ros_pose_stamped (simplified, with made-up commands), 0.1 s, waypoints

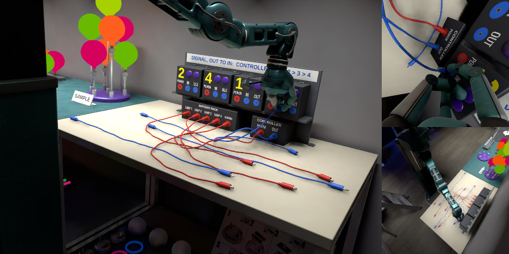R 663 -231 131, 54 -2 -84, 84 -3 54, 21, tips 0 30 107, 12 7 150, -11 6 150. Base. Camera -373 -566 367, 80 52 -29, 56 -82 8
pose: {position: {x: 0.6630, y: -0.2309, z: 0.1313}, orientation: {x: 0.689, y: 0.668, z: 0.195, w: 0.201}}
gripper: {position: 0.0207}
thumb: {thumb_x: 0.0000, thumb_y: 0.0297, thumb_z: 0.1067}
index: {index_x: 0.0118, index_y: 0.0068, index_z: 0.1499}
middle: {middle_x: -0.0109, middle_y: 0.0063, middle_z: 0.1498}
base: {forward: 0.0000, left: 0.0000, turn_left: 0.000}

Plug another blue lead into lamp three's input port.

pose: {position: {x: 0.6669, y: -0.2312, z: 0.1311}, orientation: {x: 0.689, y: 0.668, z: 0.198, w: 0.200}}
gripper: {position: 0.0154}
thumb: {thumb_x: 0.0000, thumb_y: 0.0292, thumb_z: 0.1058}
index: {index_x: 0.0148, index_y: 0.0088, index_z: 0.1464}
middle: {middle_x: -0.0139, middle_y: 0.0078, middle_z: 0.1462}
base: {forward: -0.0003, left: 0.0000, turn_left: 0.000}
